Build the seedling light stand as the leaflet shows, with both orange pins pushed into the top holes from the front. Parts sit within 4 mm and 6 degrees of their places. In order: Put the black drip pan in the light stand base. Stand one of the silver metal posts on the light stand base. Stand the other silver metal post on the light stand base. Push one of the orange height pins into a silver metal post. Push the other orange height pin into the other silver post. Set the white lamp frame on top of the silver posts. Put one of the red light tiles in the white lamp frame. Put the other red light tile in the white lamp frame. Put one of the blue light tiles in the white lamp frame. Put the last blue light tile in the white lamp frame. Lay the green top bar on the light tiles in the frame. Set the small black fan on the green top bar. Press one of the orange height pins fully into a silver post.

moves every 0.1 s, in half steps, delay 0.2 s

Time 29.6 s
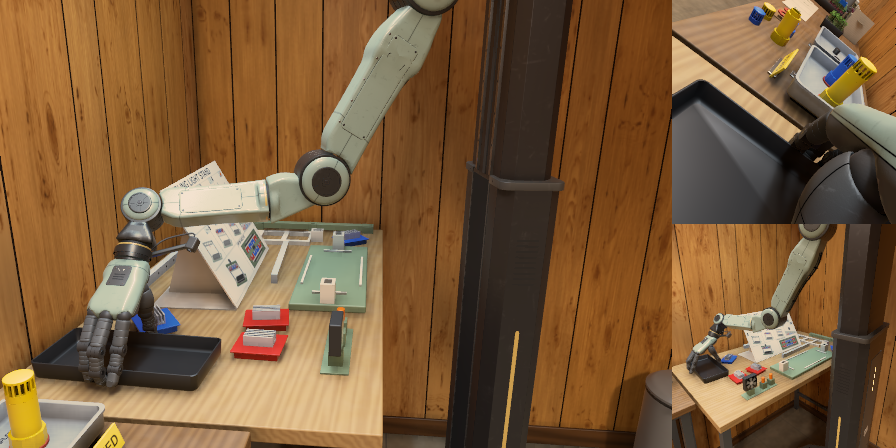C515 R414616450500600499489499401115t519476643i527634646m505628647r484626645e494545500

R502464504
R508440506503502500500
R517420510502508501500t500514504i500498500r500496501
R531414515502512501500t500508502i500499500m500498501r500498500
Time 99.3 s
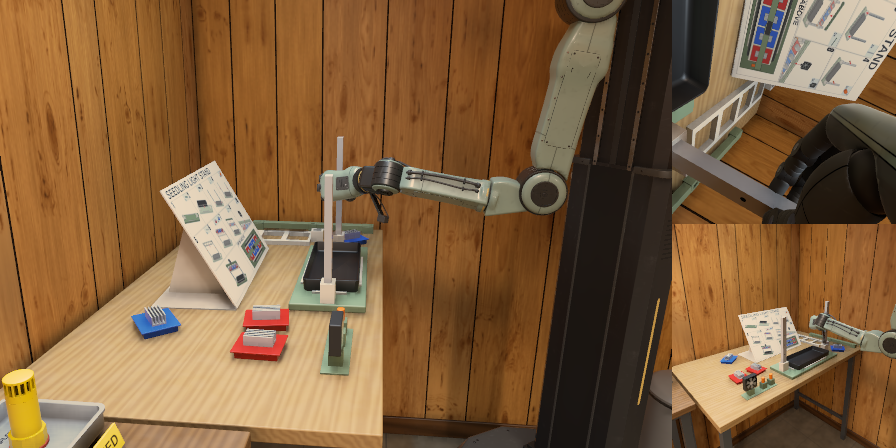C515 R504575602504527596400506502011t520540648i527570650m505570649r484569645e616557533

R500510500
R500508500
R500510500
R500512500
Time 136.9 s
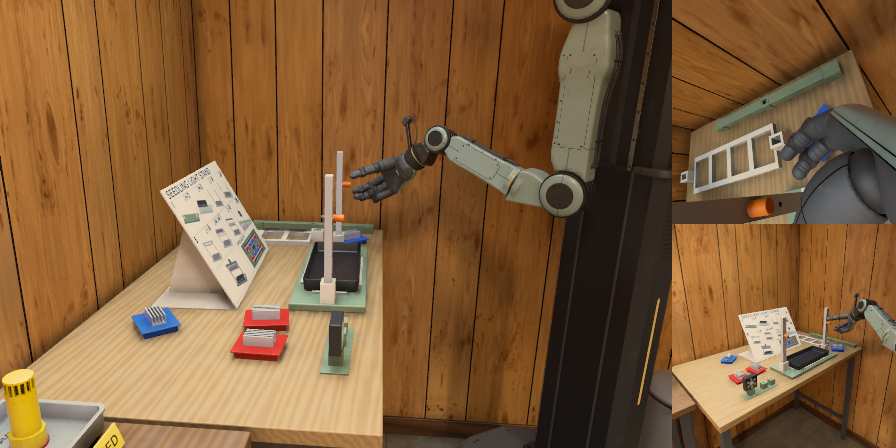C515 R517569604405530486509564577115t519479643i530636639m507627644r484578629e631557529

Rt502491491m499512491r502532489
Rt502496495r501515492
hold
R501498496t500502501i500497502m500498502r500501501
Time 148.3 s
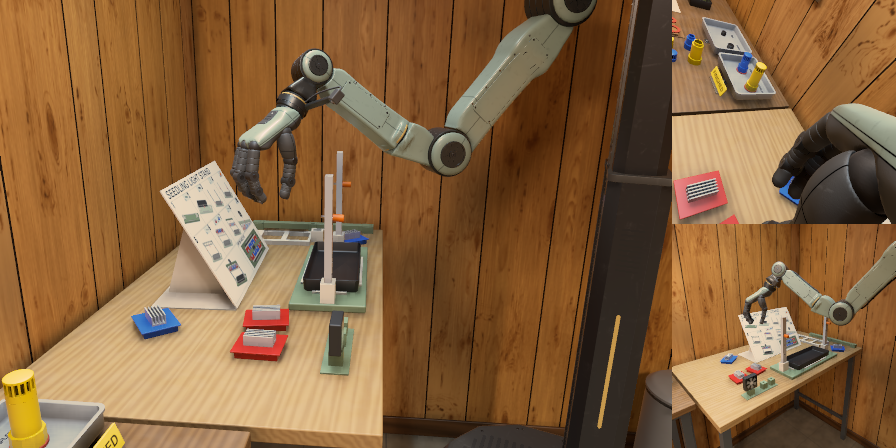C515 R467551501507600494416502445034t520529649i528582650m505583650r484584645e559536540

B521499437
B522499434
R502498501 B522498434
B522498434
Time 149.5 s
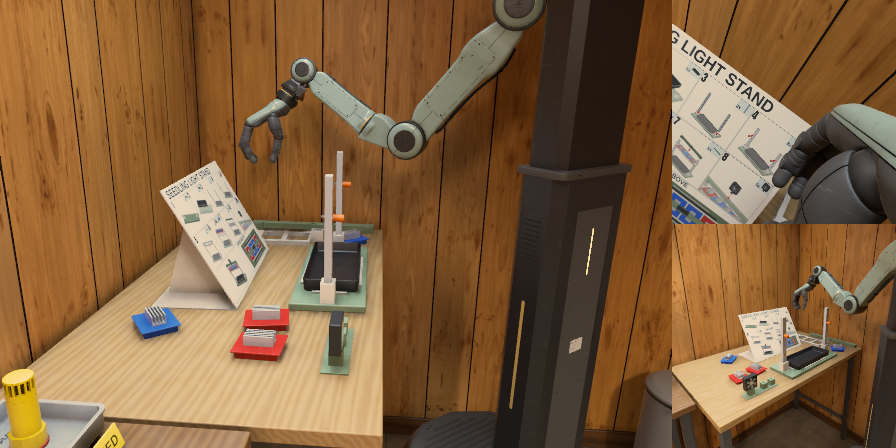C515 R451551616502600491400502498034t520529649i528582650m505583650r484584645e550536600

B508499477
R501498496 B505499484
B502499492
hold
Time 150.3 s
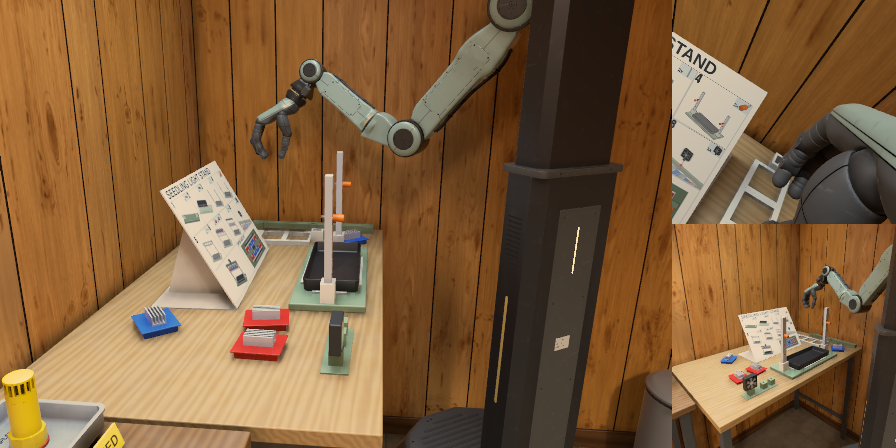C515 R454553631502600491400502505034t520529649i528582650m505583650r484584645e552536608

R478576513
R476584512
R475586514502502501500
R474588515
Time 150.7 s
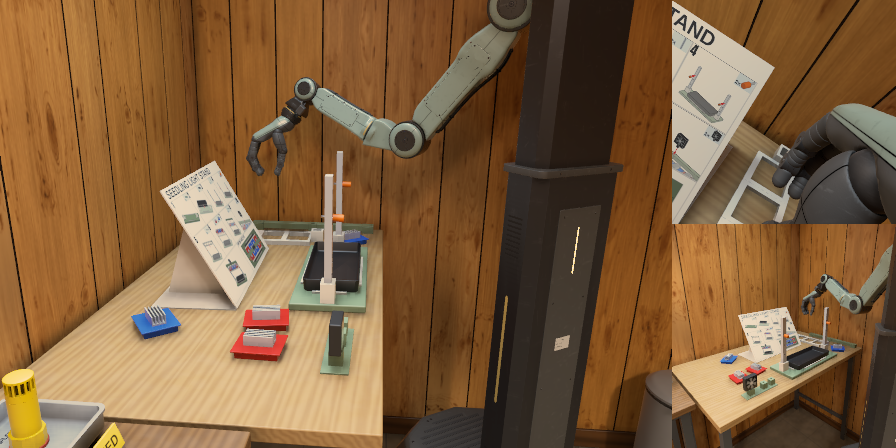C515 R449569634502599490400503505034t520529649i528582650m505583650r484584645e553537608

R474588515
R475588514502502501500
R476586512
R484580508
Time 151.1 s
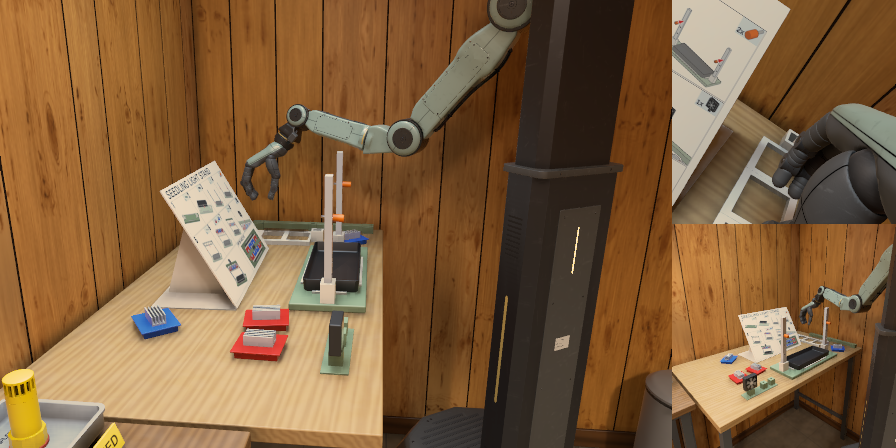C515 R444589637503600491400503506034t520529649i528582650m505583650r484584645e550535609

R492568504
R498552503
R499534502
R500518500
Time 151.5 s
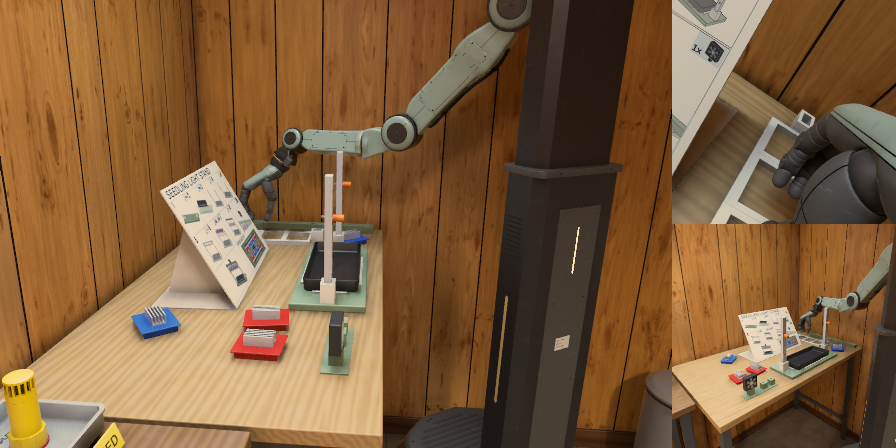C515 R441604639503600491400503506034t520529649i528582650m505583650r484584645e547532611

hold
hold
hold
R501512498501498506500
R502526497500498510500
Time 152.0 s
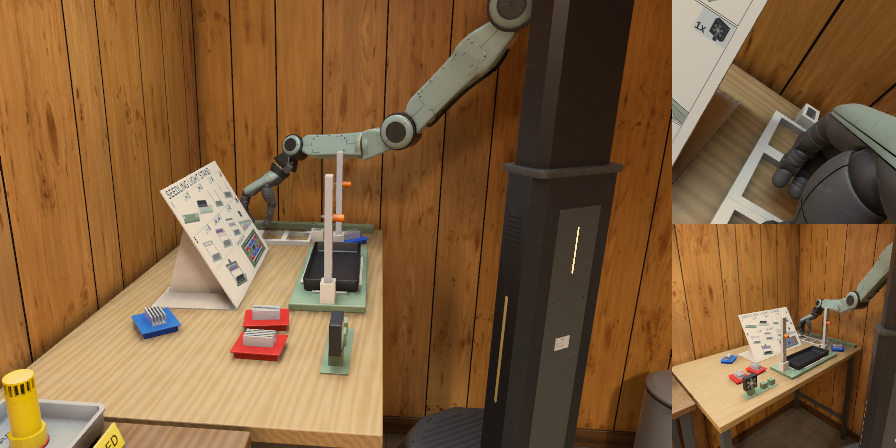C515 R441607639502600491400503507034t520529649i528582650m505583650r484584645e547532611

R504532498500498507500
R501530498
R500530500
R500528500
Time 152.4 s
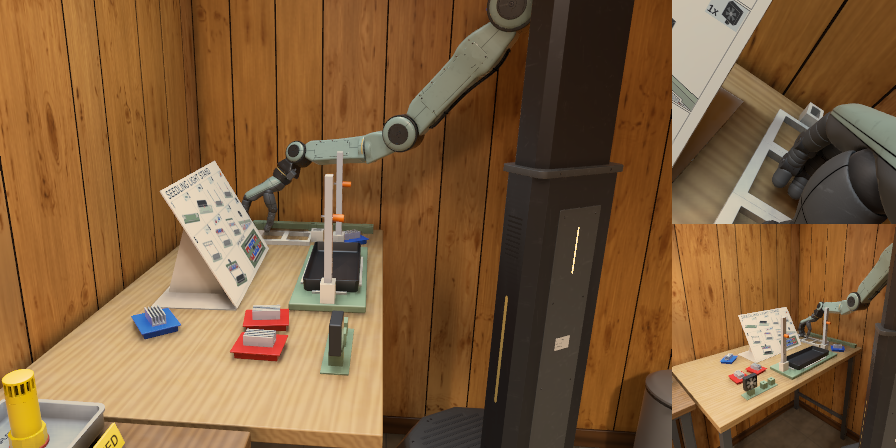C515 R442612638497600491400498505034t520529649i528582650m505583650r484584645e548533611

R500516500
hold
hold
Rt500502500m500499500r500498500
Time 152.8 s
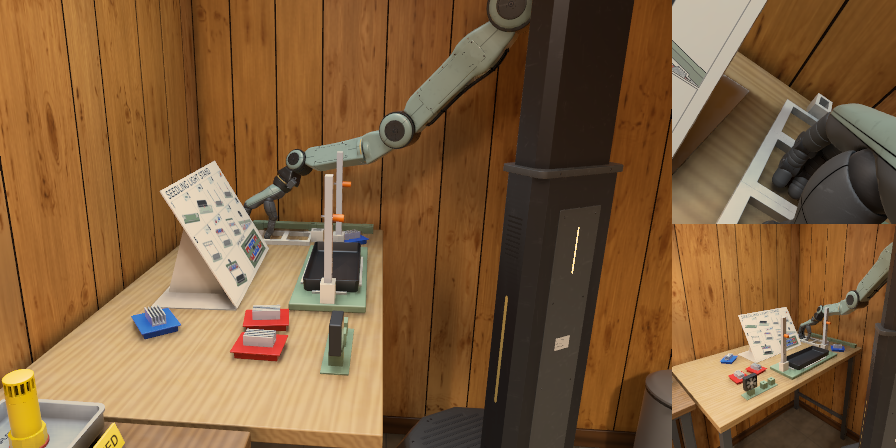C515 R441617638497600491400498505034t520529649i528582650m505582650r484584645e546531612

Rt500505500i500496500m500496500r500495500
hold
Rt500505500i500496500m500496500r500495500
Rt500505500i500496500m500496500r500495500
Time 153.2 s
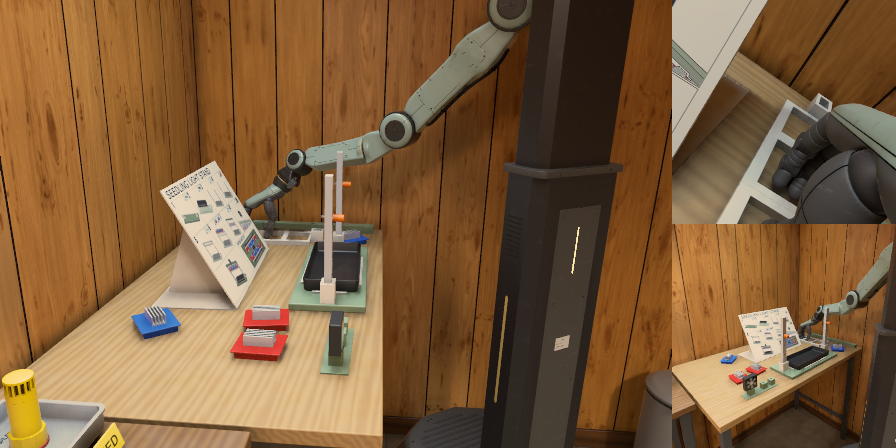C515 R441617638497600491400498505028t520533649i528580650m505579650r484579645e546531612

R500502500i500496500m500496500r500495500
Rt500505500i500496500m500496500r500495500
Rt500505500i500496500m500496500r500495500
Rt500506499i500496500m500496500r500495500
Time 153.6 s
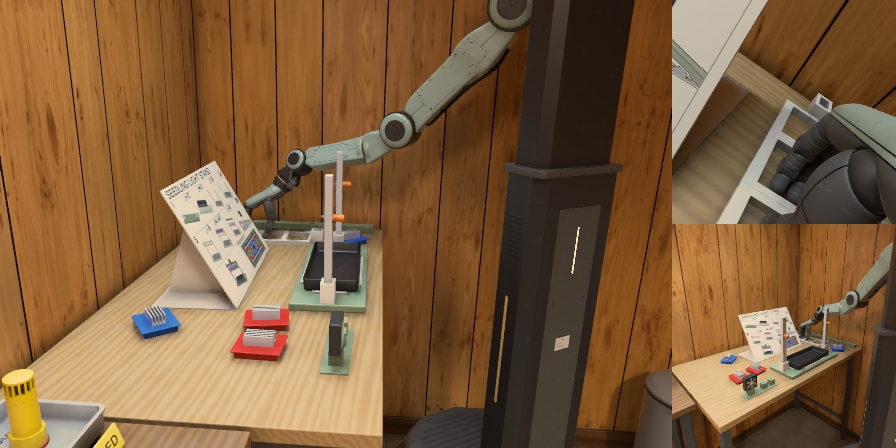C515 R442617638497600491400498505019t520537649i528575650m505575650r484574645e546531612

R500502500t500506499i500496500m500495500r500500499
Rt499501499i500496500m500495500r500501500
Rt500504499i500499500m500500499r500499500
Rt501512496i499496498m500498498r500499500
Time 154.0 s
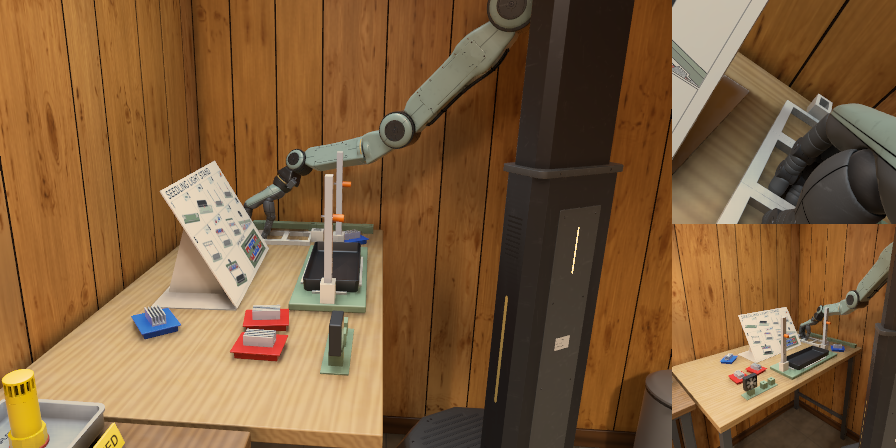C515 R441616638497600492400498505013t520539649i528571650m505571650r484572645e546531612

Rt502521494i499492497m500497498r500497499
Rt502521493i499490496m500495498r500497499
hold
hold
R500484500
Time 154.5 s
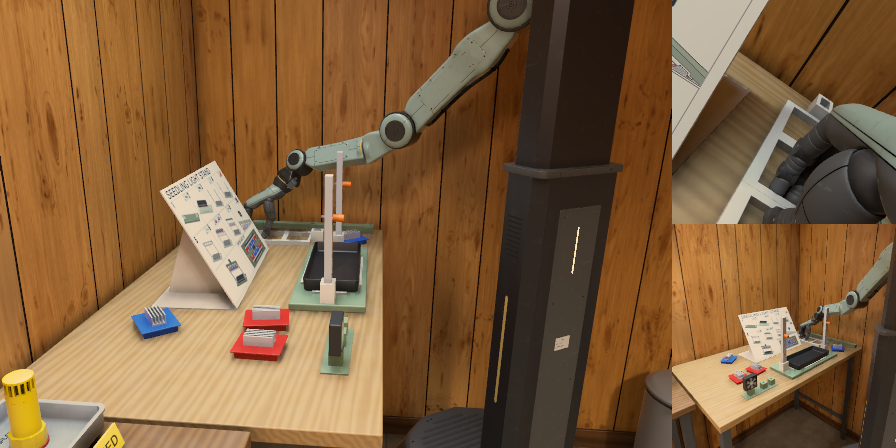C515 R442617638497600492400498505011t520542648i527571650m505571649r483571646e546531612

R500464500r501496499
R499450502
R500440500499502502500
R500422500494510498500
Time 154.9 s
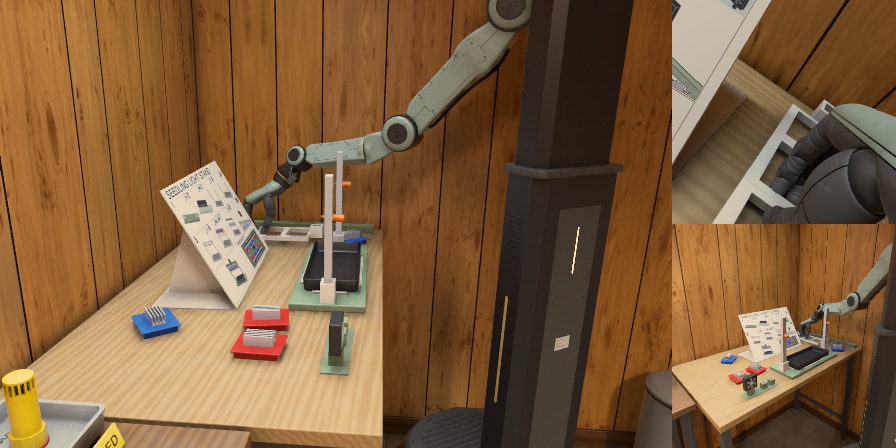C515 R442611638497600492400498505011t521542648i527572650m505571649r484570645e549534611

R498410499488518493500
R496410495486526492500
R497416490489532492500
R497412478495534494500t500518494i500488496r500498499
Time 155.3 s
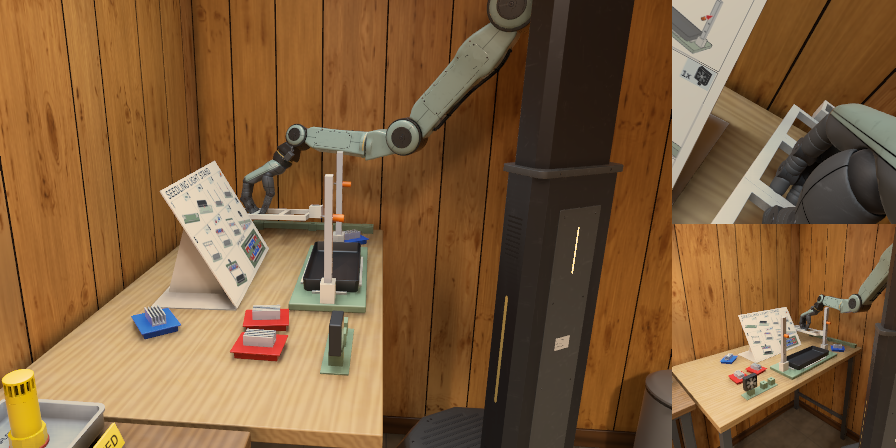C515 R441593637499599484402501518011t521542648i527572650m505571649r484570645e551535609

R497402468504534495500
R496400462511534496500
R495402459512534497500
R496406458514534498500
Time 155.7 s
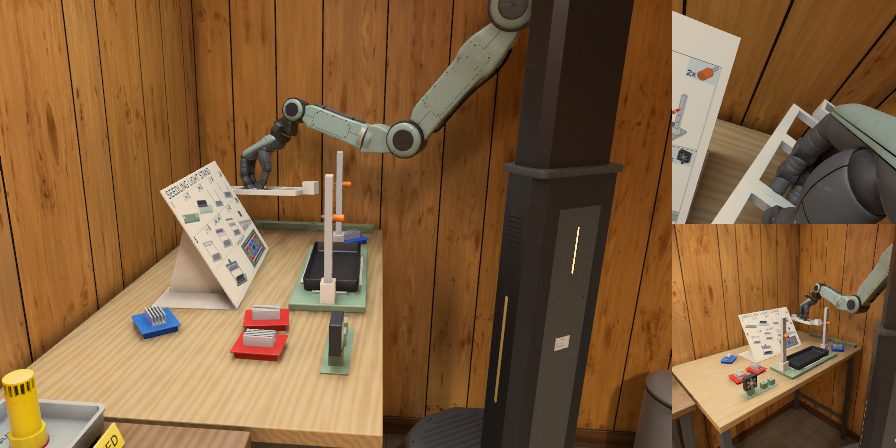C515 R441572631498599486410504543011t521542648i527572650m505571649r484570645e550537603

R499414462514534498500
R501426468511534498500
R502436477508534499500
R504446491506536499500
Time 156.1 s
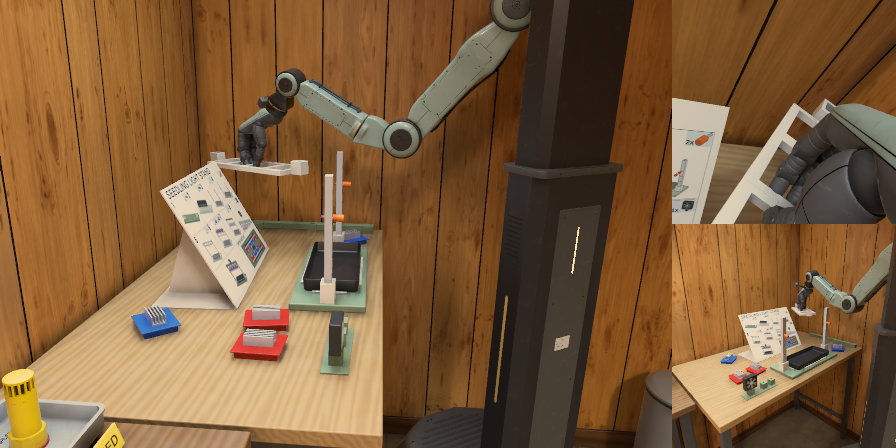C515 R441554624496600496425499566011t521542648i527572650m505571649r484570645e545535595

R505456504502536501500
R502464514500536503500
R503468520499536502500
R505464521499536502500
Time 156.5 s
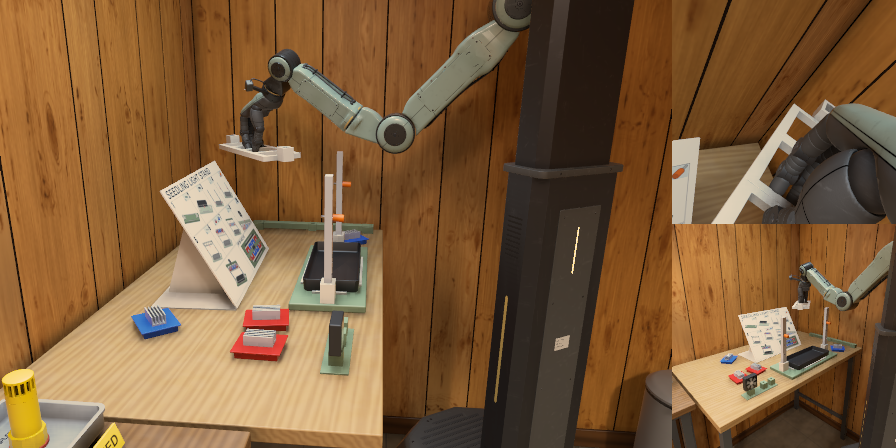C515 R442544624494600500446497584011t521542648i527572650m505571649r484570645e540530592

R506462519499536504500
R505458514499534504500t499518494
R506456509499532502500
R504456505500526500500
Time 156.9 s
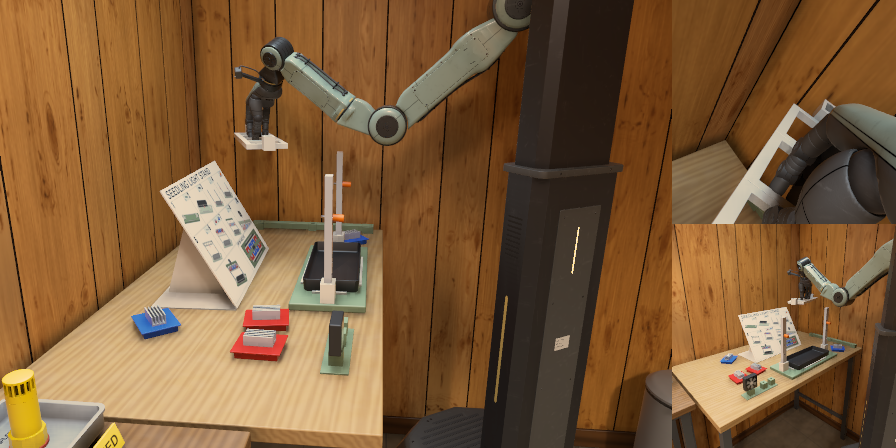C515 R443537628491600500471497596011t521542648i527572650m505571649r484570645e534525592

R500466500501518498500
R500480497501510498500
hold
R502498501
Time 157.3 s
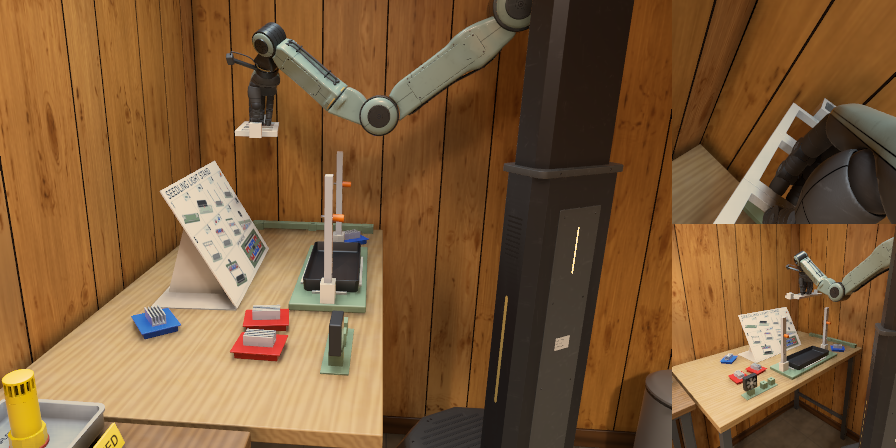C515 R443530629491600502486497599011t520542648i527572650m505571649r484570645e529519591

hold
hold
hold
B498500500
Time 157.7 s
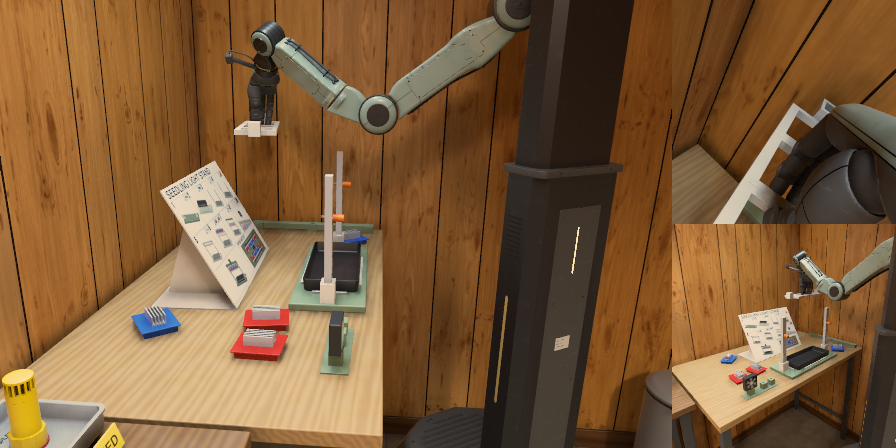C515 R443530629491600502486497599011t520542648i527572650m505571649r484570645e529519591

B493500498
B486500496
B478500493
B471500491
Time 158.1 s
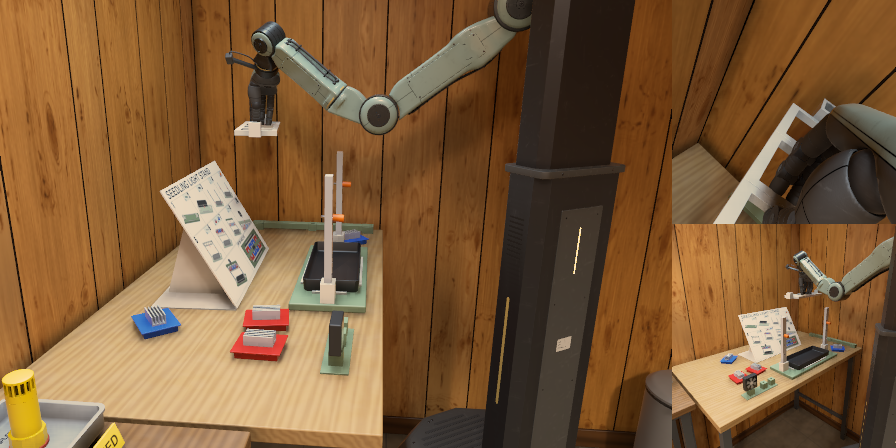C515 R444530628491600501486497599011t520542648i527572650m505571649r484570645e531519588

B464500489
B459501488
B453501487
B449501487
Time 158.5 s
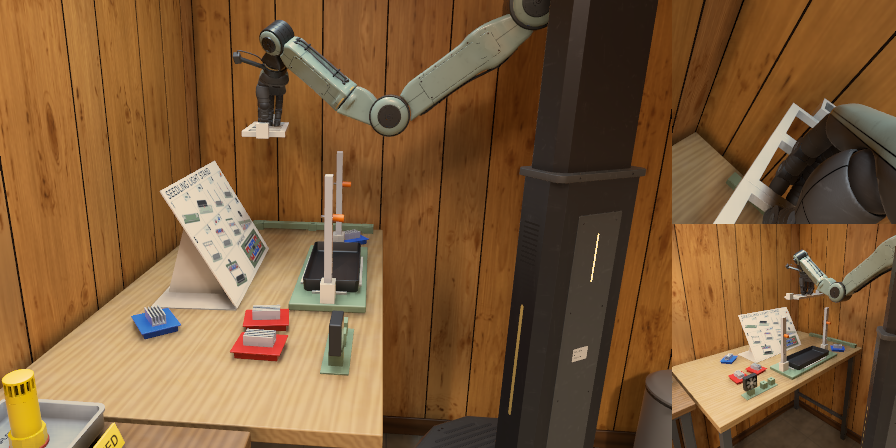C515 R453530619491600502489497599011t520542648i527572650m505571649r484570645e538519577

B445501486
Rt498518494 B441501485
B439501485
B438501484
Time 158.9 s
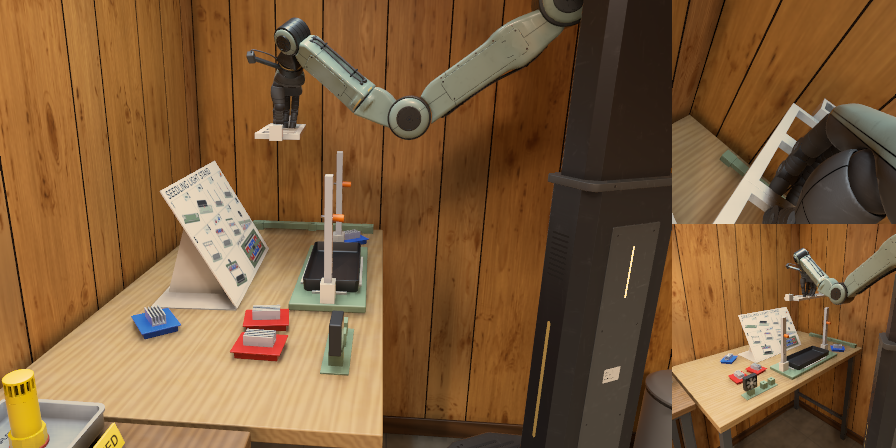C515 R466530604491600502493497600011t520542648i527572650m505571649r484570645e549519559

B438501483
B438501484
B440501484
B442501485
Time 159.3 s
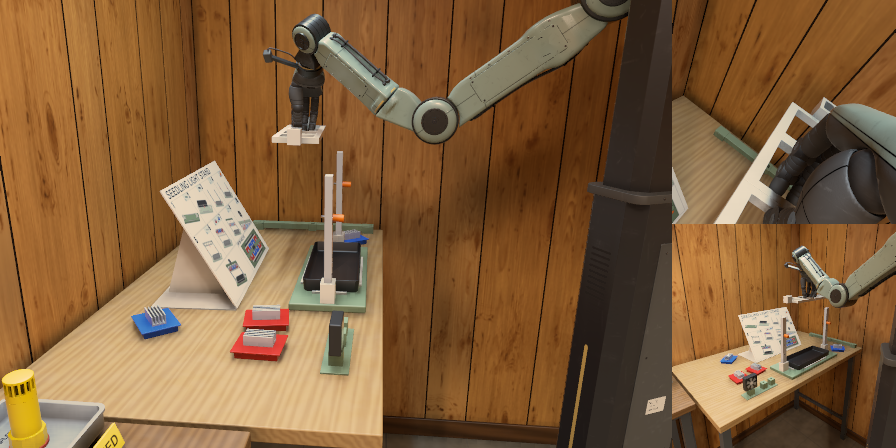C515 R479530586491600503499497600011t520542648i527571650m505571649r484570645e560519537

B446501486
B450501487
B454501488
B460500490
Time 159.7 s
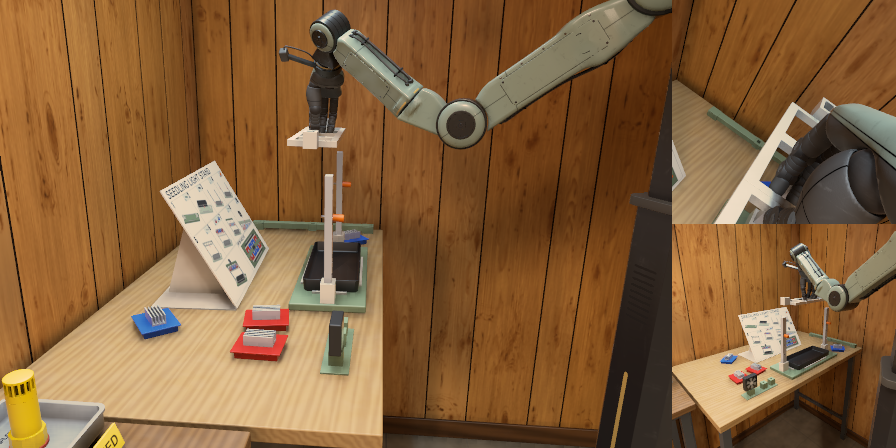C515 R491529570491600503503497600011t520542648i527571650m505571649r484570645e569520518

B467500493
B473500493
B480500493
B487500496
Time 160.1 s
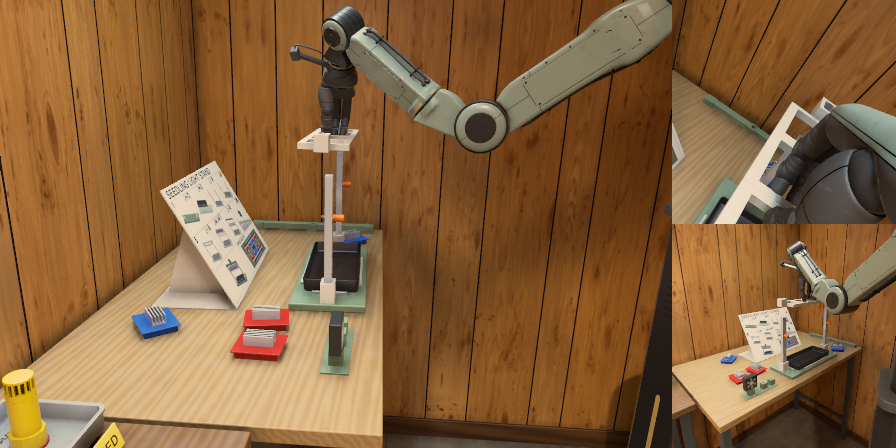C515 R497529559492600504506497600011t520542648i527571650m505571649r484570645e574520505

hold
hold
hold
hold
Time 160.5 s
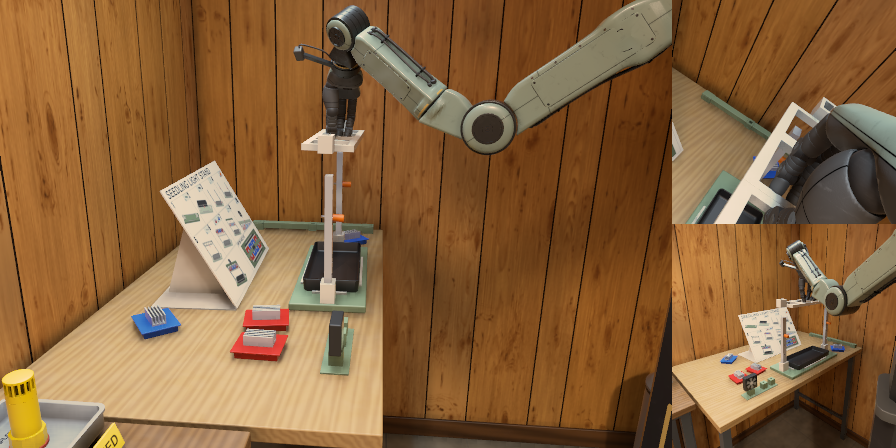C515 R499529557492600504506497600011t520542648i527571650m505571649r484570645e575520502

hold
hold
R500518500500498500500
R499540504500494497500
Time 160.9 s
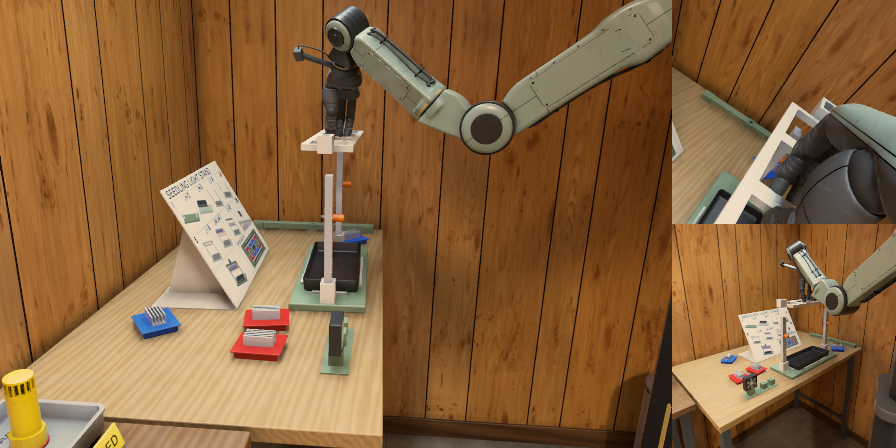C515 R499530558492600504506497600011t520542648i527571650m505571649r484570645e575519502

R499546504500494497500
R498538503500494500500
R500520500
R503504500
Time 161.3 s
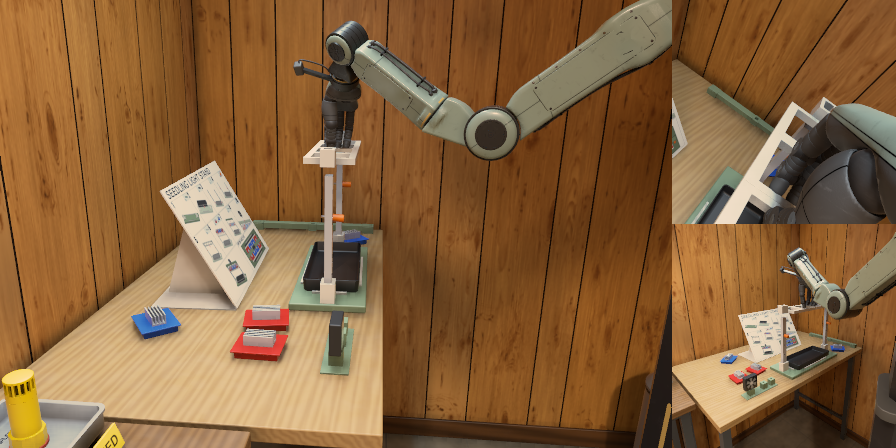C515 R498539559493600503502497600011t520542648i527571650m505571649r484570645e578523502

hold
hold
hold
R500500500
R499504502
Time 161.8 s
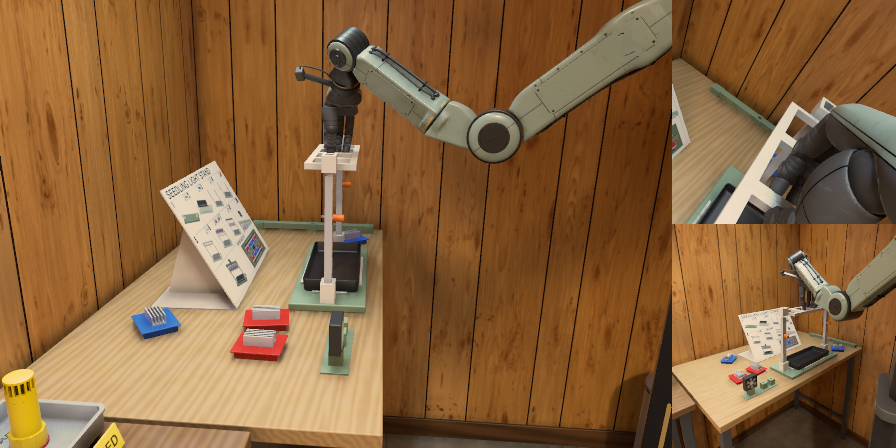C515 R498540559492600503502497600011t520542648i527571650m505571649r484570645e579524502

R500506500
R500506500
R500508500
R500508500
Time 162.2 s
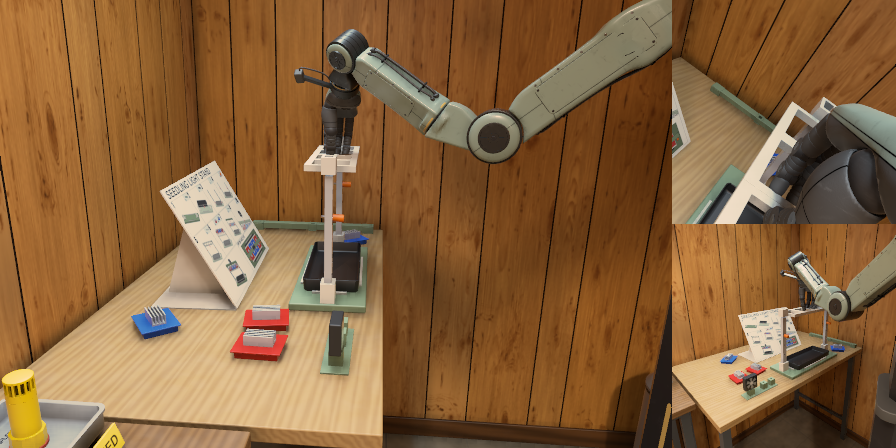C515 R498541559493600503502497600011t520542648i527571650m505571649r484570645e579524502

R503508500
R503508500
R500508500
R500508500
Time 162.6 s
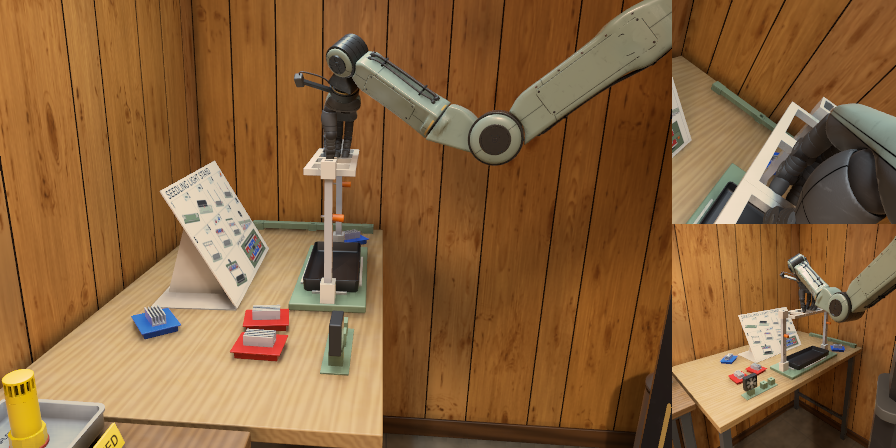C515 R498543559493600503502497600011t520542648i527571650m505571649r484570645e580525502

hold
hold
hold
hold
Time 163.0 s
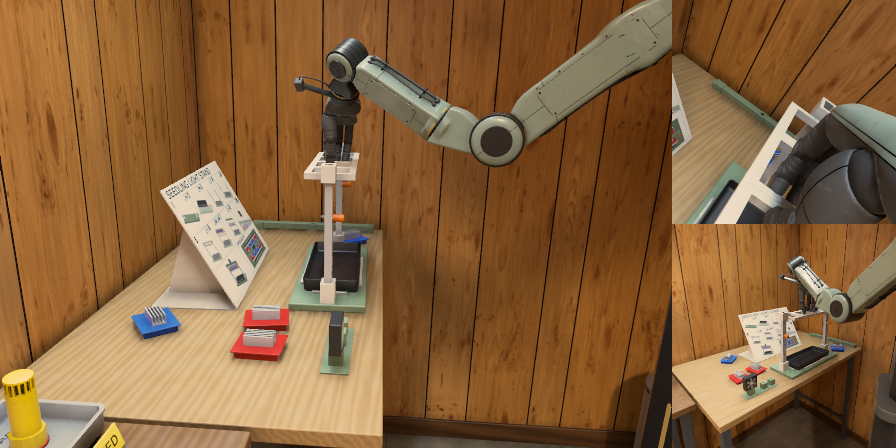C515 R498545559493600503502497600011t520542648i527571650m505571649r484570645e580525502

hold
R501496498
hold
hold
